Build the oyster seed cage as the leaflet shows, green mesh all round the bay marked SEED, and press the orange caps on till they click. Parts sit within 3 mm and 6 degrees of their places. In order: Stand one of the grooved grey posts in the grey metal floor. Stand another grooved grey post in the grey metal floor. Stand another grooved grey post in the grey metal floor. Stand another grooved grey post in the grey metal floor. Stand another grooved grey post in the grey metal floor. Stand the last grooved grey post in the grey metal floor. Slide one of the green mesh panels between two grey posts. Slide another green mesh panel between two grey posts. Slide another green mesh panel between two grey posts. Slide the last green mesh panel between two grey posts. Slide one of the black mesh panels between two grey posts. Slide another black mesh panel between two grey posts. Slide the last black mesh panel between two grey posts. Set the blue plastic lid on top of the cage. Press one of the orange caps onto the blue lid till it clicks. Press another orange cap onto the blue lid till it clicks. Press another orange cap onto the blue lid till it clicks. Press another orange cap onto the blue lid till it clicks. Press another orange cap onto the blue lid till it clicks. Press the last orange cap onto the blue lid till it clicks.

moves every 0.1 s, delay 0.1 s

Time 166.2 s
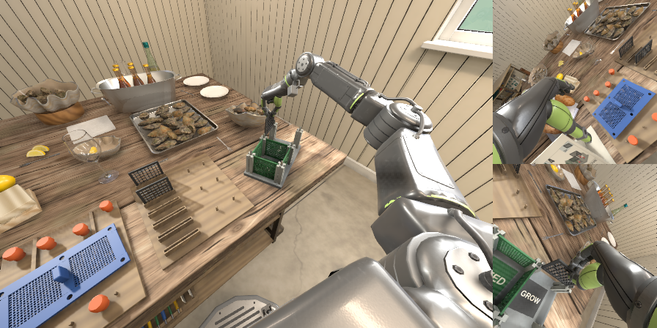C545 R526587412503599515409496542000t514539624i524553625m506552625r490543556l478542551e582551333 L374553264500600500542500409096t515512623i521394624m504394625r487393622l472396602e379548180

hold
R501503500499501500500
R502509501498502501500
R501516500e501505499
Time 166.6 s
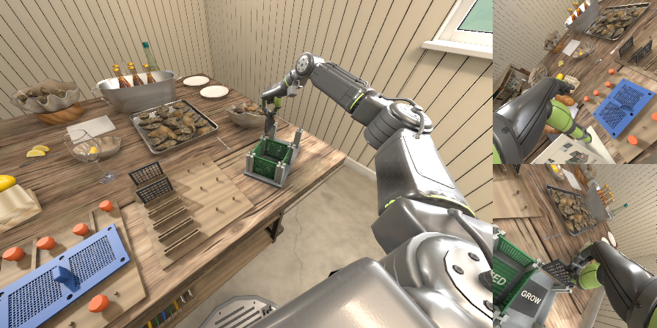C545 R526588412503599515409497542000t514539624i524553625m506552625r490543556l478542551e582551333 L374553264500600500542500409096t515512623i521394624m504394625r487393622l472396602e379548180

R500521499e502507499
R500526498e502509499
R501528498
R501524499
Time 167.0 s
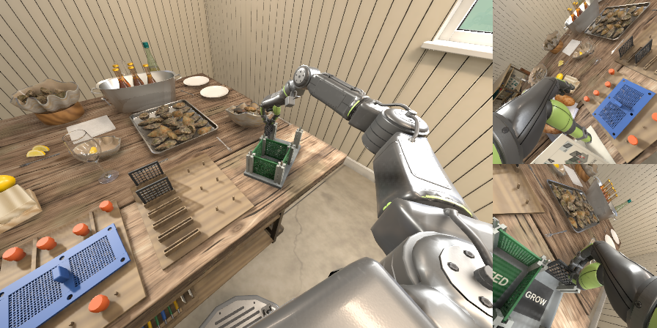C545 R526598412503599513410497543000t514539624i524553625m506552625r490543556l478542551e582554332 L374553264500600500542500409096t515512623i521394624m504394625r487393622l472396602e379548180

R500519499
R500513499
R500509498
R500504499
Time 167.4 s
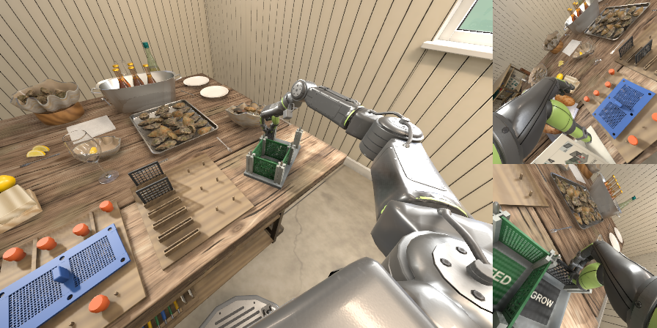C545 R526607412503599513410497543000t514539624i524553625m506552625r490543556l478542551e582558332 L374553264500600500542500409096t515512623i521394624m504394625r487393622l472396602e379548180

hold
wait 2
R500498499t501509497i499496498m500494497
R500496499t501500500i500499500m500499500
R500495499t500498500i500502500m500502500
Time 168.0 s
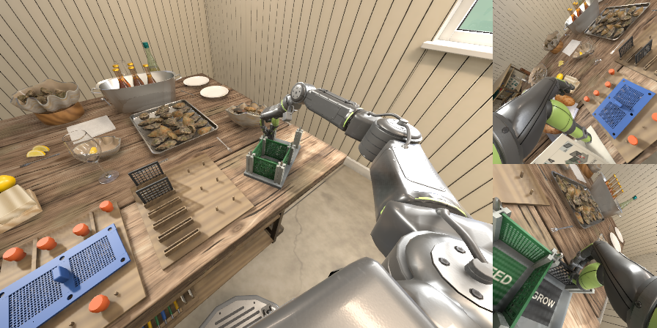C545 R526608412503599514410497543000t514539624i523553625m506552625r490543556l478542551e582559332 L374553264500600500542500409096t515512623i521394624m504394625r487393622l472396602e379548180

R500494498t500496500i500504500m500504500
R501488498t500492500i501510500m500511500r500499502l500499501
R501481499t500492500i500509500m500511500r500500504l501497503
R498472497t500495500m500508500r500499504l500499504
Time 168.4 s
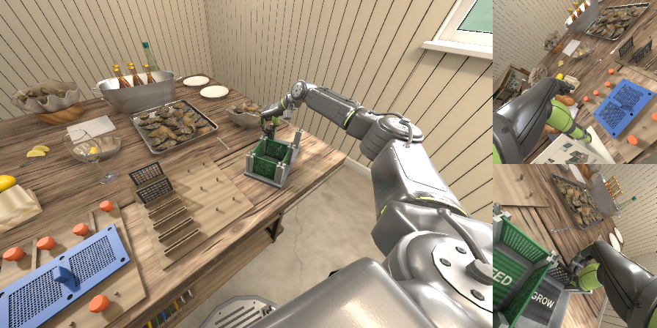C545 R526606412503599514410496543008t514534624i524557625m507557625r490543556l478542551e582558332 L374553264500600500542500409096t515512623i521394624m504394625r487393622l472396602e379548180

R492466494500501500500r500497504l501498504
R483471487500503500500t501500500r500497504l501499506e502484501
R474482480499504500500i500501501r500498504
R466491474499505501500r500500502
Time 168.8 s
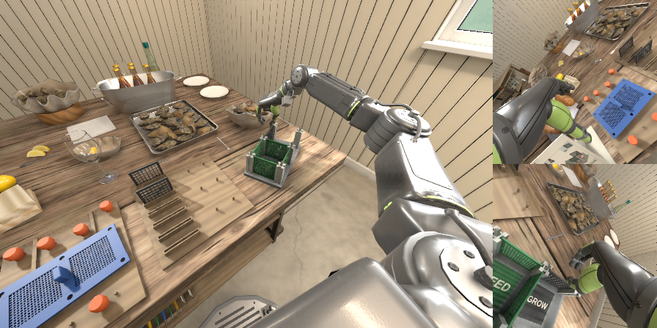C545 R522594409503599513411497545020t515529624i524564625m507565625r490540562l479539556e583553332 L374553264500600500542500409096t515512623i521394624m504394625r487393622l472396602e379548180

R460496471499505501500r500500502
R458499469498505501500
R458499469498506501500r500500502
R458499469499506501500e485495506
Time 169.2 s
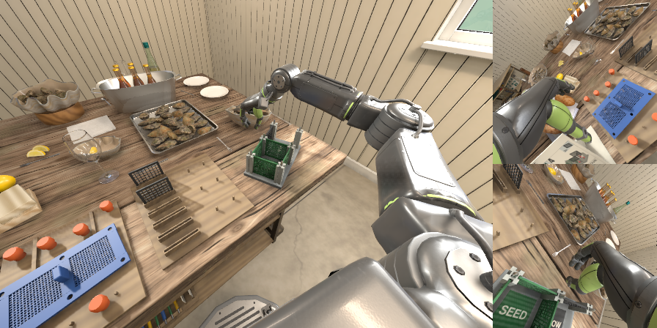C545 R505591397503599511414497552021t515529624i524565626m507565625r490540565l479539559e581551333 L374553264500600500542500409096t515512623i521394624m504394625r487393622l472396602e379548180

R458499469499506502500r500501501e484494506
R458498469498506502500e479494507
R459499468498506501500
R459499469498506501500
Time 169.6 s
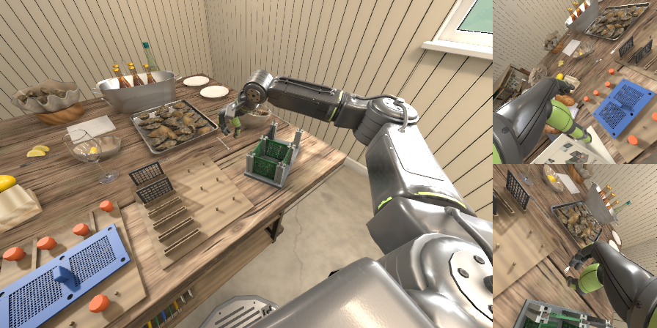C545 R486591383503600508419497559021t515529624i524565626m507565625r490540566l479539559e574548336 L374553264500600500542500409096t515512623i521394624m504394625r487393622l472396602e379548180

R458499469498506502500
R459499469499506502500
R459499468499505501500
R459499468498505501500e459495503
